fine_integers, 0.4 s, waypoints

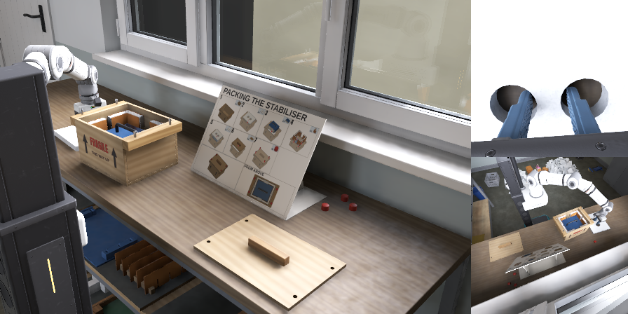R 571 -533 15, 0 0 -100, 6 100 0, 38. Base. Camera -1067 299 758, 64 -63 -44, -70 -72 1
57116,-53342,1529,-1006,-31367,30,3778,0,0,0

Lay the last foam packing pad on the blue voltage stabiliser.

57118,-53382,1639,-1030,-31372,38,3197,24,0,0
